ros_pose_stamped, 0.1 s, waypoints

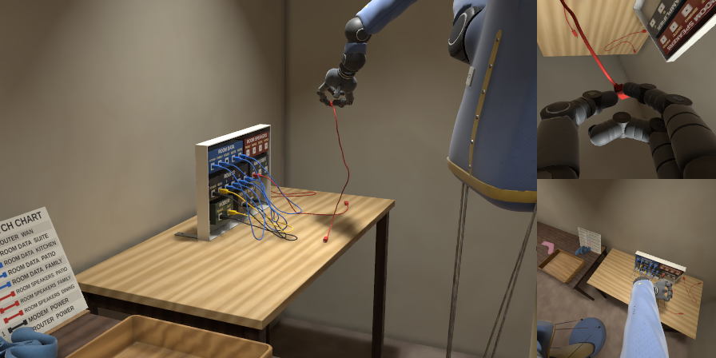R 354 -991 1286, 19 -78 -60, 90 -10 42, 0, tips 0 -24 170, 15 3 173, -15 -25 119. Base. Camera 656 1443 1573, -3 -97 -23, -100 3 0
pose: {position: {x: 0.3538, y: -0.9910, z: 1.2856}, orientation: {x: 0.722, y: 0.527, z: -0.170, w: 0.416}}
gripper: {position: 0.0000}
thumb: {thumb_x: 0.0000, thumb_y: -0.0236, thumb_z: 0.1702}
index: {index_x: 0.0152, index_y: 0.0032, index_z: 0.1729}
middle: {middle_x: -0.0152, middle_y: -0.0254, middle_z: 0.1188}
base: {forward: 0.0000, left: 0.0000, turn_left: 0.000}

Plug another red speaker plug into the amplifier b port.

pose: {position: {x: 0.3496, y: -1.0295, z: 1.2270}, orientation: {x: 0.695, y: 0.586, z: -0.126, w: 0.397}}
thumb: {thumb_x: 0.0000, thumb_y: -0.0083, thumb_z: 0.1645}
index: {index_x: 0.0152, index_y: -0.0227, index_z: 0.1551}
middle: {middle_x: -0.0152, middle_y: -0.0254, middle_z: 0.1186}
base: {forward: 0.0000, left: 0.0001, turn_left: 0.000}
